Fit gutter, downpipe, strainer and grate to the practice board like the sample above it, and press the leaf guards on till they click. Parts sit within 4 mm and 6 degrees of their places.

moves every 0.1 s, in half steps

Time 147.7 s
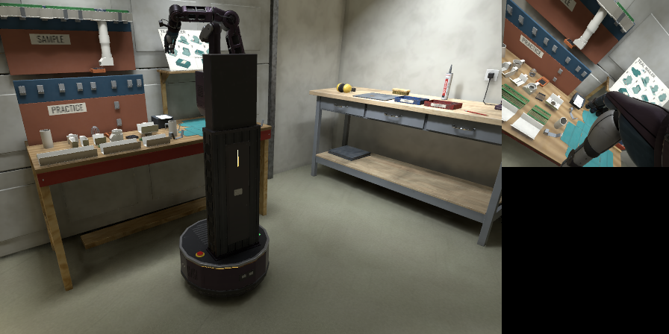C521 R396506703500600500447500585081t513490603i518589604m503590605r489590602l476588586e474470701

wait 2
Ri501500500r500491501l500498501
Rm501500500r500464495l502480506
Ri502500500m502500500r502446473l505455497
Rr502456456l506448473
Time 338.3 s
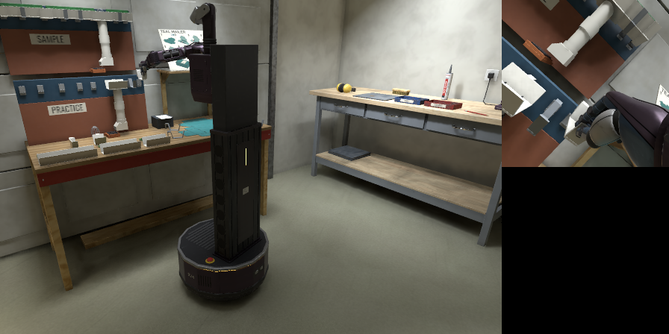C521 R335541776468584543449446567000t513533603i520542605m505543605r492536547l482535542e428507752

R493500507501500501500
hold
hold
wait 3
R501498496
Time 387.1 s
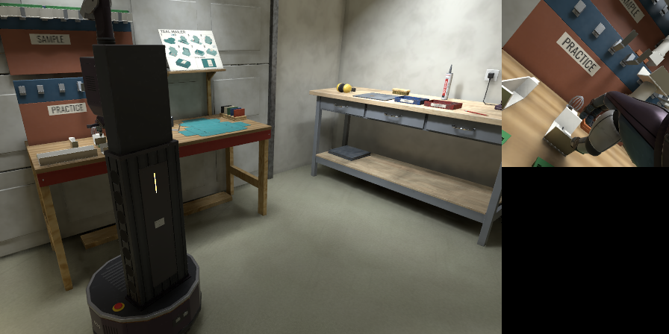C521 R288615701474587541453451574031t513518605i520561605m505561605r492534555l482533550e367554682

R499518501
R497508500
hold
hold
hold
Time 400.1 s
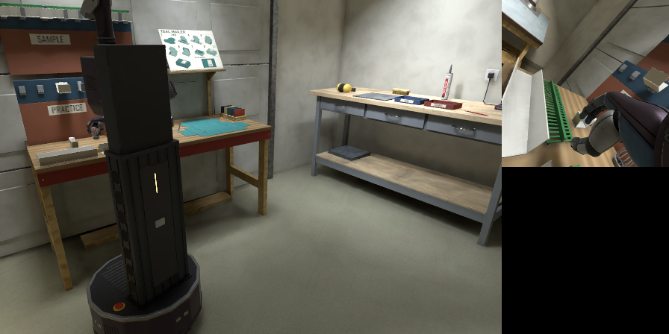C521 R292609677461592501408461503031t513518604i520561605m505561605r491534555l482533550e392554685

B500483500
B499477500
B499471500
B499466500
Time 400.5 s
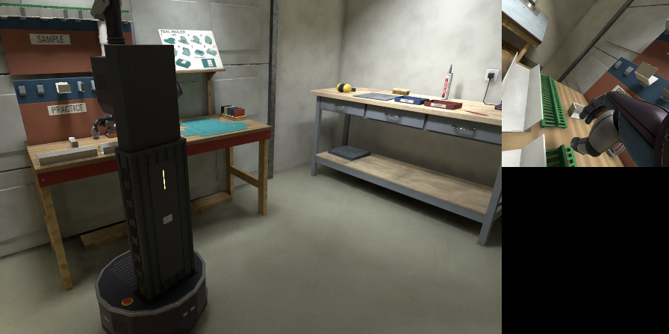C521 R298609684461592501408461503031t513518604i520561605m505561605r491534555l482533550e398554693

B499461500
B499457501
B499453501
B499449500
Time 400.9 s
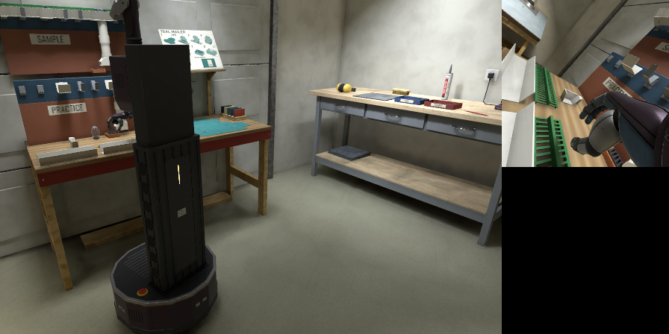C521 R312609700461592501408461503031t513518604i520561605m505561605r491534555l482533550e410554707

B499445500
B499442500
B499440500
B499438500
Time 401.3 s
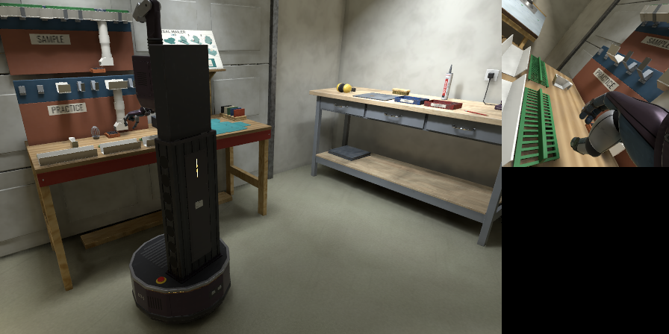C521 R328609720461592501408461503031t513518604i520561605m505561605r491534555l482533550e426554727

B499437501
B498436501
B498436500
B499436500
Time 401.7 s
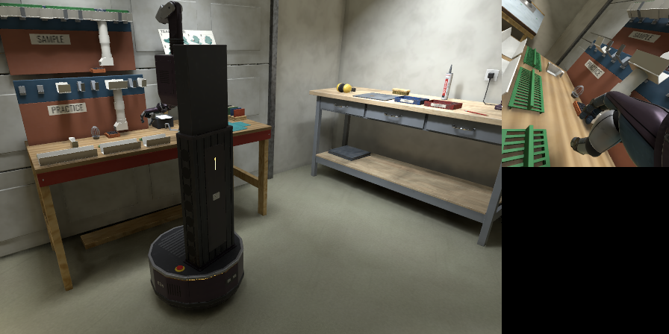C521 R346609742461592501408461503031t513518604i520561605m505561605r491534555l482533550e443554748

B499436500
B499437501
B498439501
B498441500
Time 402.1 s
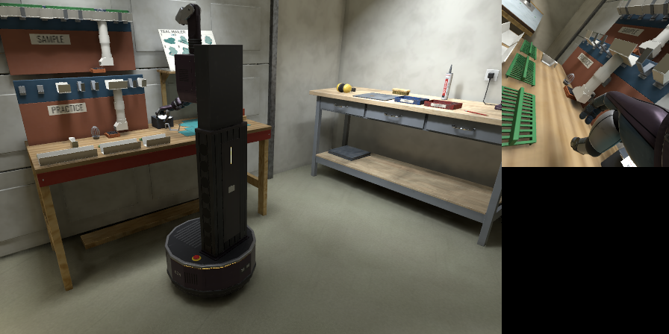C521 R363609763461592501408461503031t513518604i520561605m505561605r491534555l482533550e460554770

B499445500
B499448500
B499452500
B499456500
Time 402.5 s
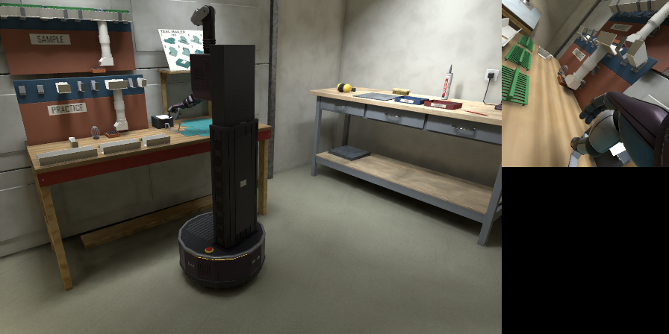C521 R377609780461592501408461503031t513518604i520561605m505561605r491534555l482533550e475554787

B499461501
B499467501
B500471500
B500476500
